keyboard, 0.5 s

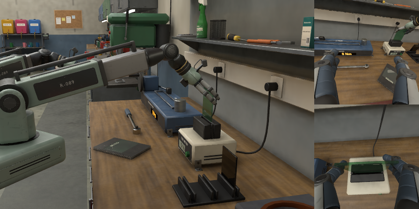R 207 264 1207, 68 72 15, 21 0 -98, 89, tips 0 -55 146, 12 45 146, -12 56 147. L -301 205 1516, 95 29 7, 9 -6 -99, 126, tips 0 75 145, 12 -74 147, -12 -74 147. Camera 520, 0 24 97, 100 0 0

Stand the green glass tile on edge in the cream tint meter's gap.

R> a1 f34 x15
